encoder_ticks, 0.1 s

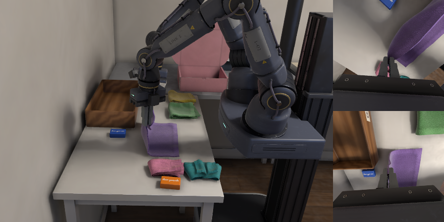R joints -36 41 -14 97 -11 43 122, 474 -17 900, 12 9 -99, -99 1 -12, 3. L joints -9 31 -3 101 -25 50 -34, 477 187 897, 5 0 -100, -82 -56 -4, 4. Torso joints 480. Base. Camera 440 1113 1371, -3 -91 -42, -100 2 3
1644,2512,1892,3156,1922,2541,3441,3,1951,2404,2015,3195,1766,2616,1665,4,480,0,0,2048

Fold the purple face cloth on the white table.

1583,2504,1844,3242,1879,2421,3506,3,1941,2390,2000,3256,1738,2544,1696,6,480,0,0,2048
